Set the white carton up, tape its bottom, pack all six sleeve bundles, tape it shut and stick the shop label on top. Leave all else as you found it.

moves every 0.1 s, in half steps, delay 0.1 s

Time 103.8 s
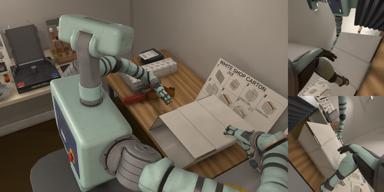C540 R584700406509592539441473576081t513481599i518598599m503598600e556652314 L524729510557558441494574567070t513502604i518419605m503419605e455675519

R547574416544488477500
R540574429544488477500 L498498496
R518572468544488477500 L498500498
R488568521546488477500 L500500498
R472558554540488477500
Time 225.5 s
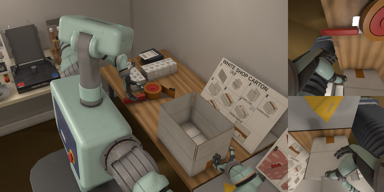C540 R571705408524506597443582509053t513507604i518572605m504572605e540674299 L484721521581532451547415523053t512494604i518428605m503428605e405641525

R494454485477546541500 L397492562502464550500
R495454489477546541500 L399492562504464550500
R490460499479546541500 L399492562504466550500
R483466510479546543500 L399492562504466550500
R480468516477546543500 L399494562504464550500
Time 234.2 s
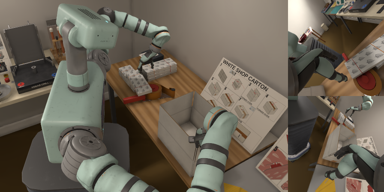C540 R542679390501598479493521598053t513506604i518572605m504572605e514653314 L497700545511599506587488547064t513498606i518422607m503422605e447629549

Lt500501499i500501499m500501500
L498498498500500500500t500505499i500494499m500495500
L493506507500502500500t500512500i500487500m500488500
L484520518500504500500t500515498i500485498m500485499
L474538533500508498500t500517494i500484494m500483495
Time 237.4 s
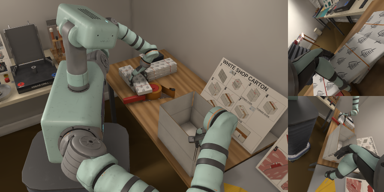C540 R541679390501598479493521598053t513506604i518572605m504572605e514653314 L485735564512599502593487535081t513514601i518411604m503416605e449642551

Lt500482504i500514503m500502500
Lt500472505i500520503m500508500
Lt501468504i499520502m500512500
Li499520502m500513500
hold
Lt501470503
hold
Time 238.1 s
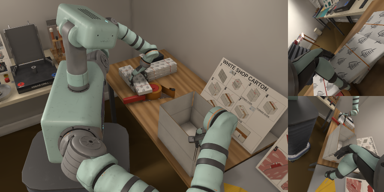C540 R541679390501598479493521598053t513506604i518572605m504572605e514653314 L485735564513599502593487535081t512511603i518418606m503418605e449642551

hold
L498488498
L498478498
L500464498
L500456496
L498458496
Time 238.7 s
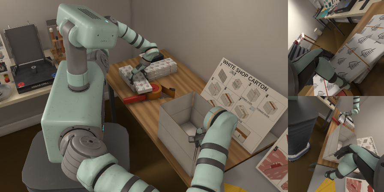C540 R542679390501598479493521598053t513506604i518572605m504572605e514653314 L485730564512599503593487535081t513511603i517417606m503417605e448638551

L498470498
L498484498
hold
hold
Lt500472503i500520502
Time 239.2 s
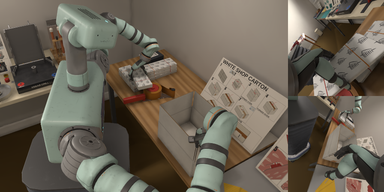C540 R542679390501598479493521598053t513506604i518572605m504572605e514653314 L485725564512599502593488535081t513511603i517417606m503417605e447636551

hold
L498506498
L498520498
L500532498
L500536498
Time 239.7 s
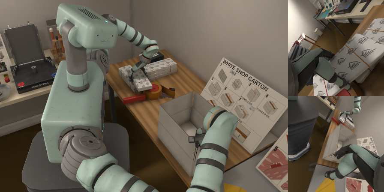C540 R541679390501598479493521598053t513506604i518572605m504572605e514653314 L485729564512599502593488535081t513511603i518418606m503418605e447637551

L498526498
L498514498
hold
hold
hold
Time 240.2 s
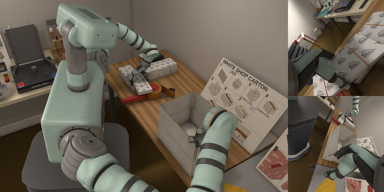C540 R541679390501598479493521598053t513506604i518572605m504572605e514653314 L485734564512599502593488536081t513511603i518418606m503418605e449642551

L498498498
Lt500479503i499515501m500509500
Lt500493502i500505501m500503500
Lt500501500i500499500m500499500
Lt500501500i500499500m500499500
Lt501500500i500499500m500498500
Lt501500500i500499500m500498500
Lt500502499i500495498m500493499
Lt500504497i500490495m500490497
Li500490495
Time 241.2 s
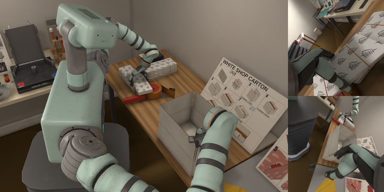C540 R541679390501598479493521598053t513506604i518572605m504572605e514653314 L485735564512599502593488535081t513516601i518413605m503414605e449642551

Lt500500499i500495497
Lt502498501i500499500
Lt501498501i500501501
Lt501499501
hold
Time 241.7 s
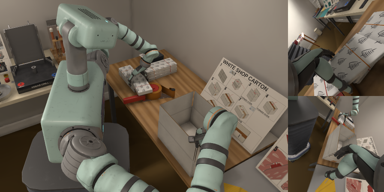C540 R541679390501598479493521598053t513506604i518572605m504572605e514653314 L485735564512599502593488535081t514516600i518405601m503405602e449642551

Lt498499500
hold
Lt499499500
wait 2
L500496498500500502500
L500498498498500504500
L502500500499500506500
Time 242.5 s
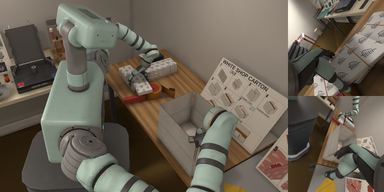C540 R541679390501598479493521598053t513506604i518572605m504572605e514653314 L485735564511599502593489536081t513515601i518406602m503405602e450643551

L504498500497502506500
L502498500496502504500
L500498500498502504500
hold
hold
